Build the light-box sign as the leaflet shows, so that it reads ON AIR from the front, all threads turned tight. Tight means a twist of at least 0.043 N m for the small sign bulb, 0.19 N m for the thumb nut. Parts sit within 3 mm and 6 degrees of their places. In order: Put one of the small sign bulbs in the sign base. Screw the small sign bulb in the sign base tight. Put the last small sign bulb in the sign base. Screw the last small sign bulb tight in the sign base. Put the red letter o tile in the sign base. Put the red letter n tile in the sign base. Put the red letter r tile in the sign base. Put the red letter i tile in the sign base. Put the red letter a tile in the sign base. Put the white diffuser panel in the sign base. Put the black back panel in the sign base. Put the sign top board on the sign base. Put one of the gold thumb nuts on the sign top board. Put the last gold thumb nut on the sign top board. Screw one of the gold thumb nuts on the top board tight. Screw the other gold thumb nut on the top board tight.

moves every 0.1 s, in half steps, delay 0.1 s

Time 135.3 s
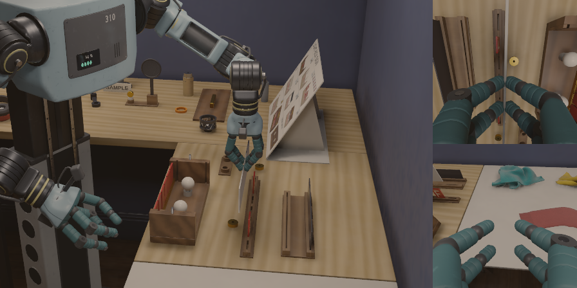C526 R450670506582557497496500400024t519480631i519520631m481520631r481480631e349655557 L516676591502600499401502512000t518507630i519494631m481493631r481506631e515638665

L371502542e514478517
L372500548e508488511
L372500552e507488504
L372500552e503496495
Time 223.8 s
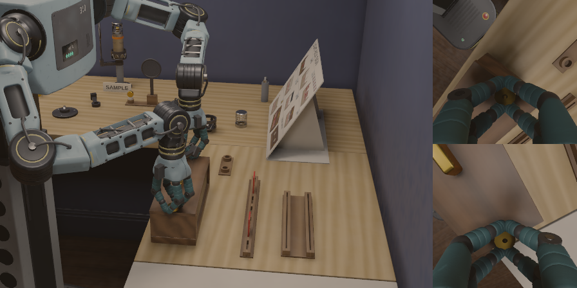C526 R477694570500600501571500430000t519495630i519506631m481505630r481494630e409645536 L485694639500600500590501544000t519505630i519494631m481495630r481506630e482624714

R499496502498648499500 L499496502500650500500
R496496503498648499500 L499496502500648500500
R496496503498648499500e495532534 L499496502500648500500
R496496503500648500500 L499498502498648499500
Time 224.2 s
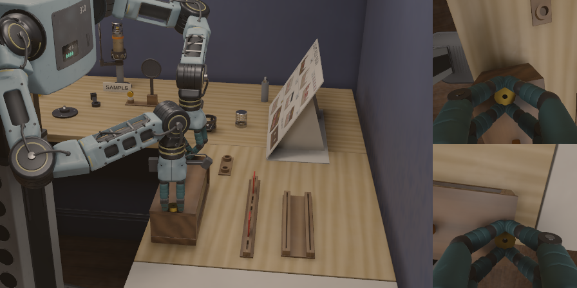C526 R477694570500600500490500400000t519495630i519506631m481505630r481494630e407651541 L485694639499600500591501458000t519505630i519494631m481495630r481506630e483620713

R499496502500648500500 L499496502498648499500
R499496502499622502500t500510495i500484491m500485492r500515492 L499496502500622500500t499491495i500515491m500515492r500484492
R499496502499574502500t500502498i500493496m500494496r500506496 L499496502500574500500t499498498i500506496m500505496r500493496
R499496502498506499500t500494500i500504499m500504500r500495500 L499498502500506500500t499506501i500496500m500494500r500504500e502494497
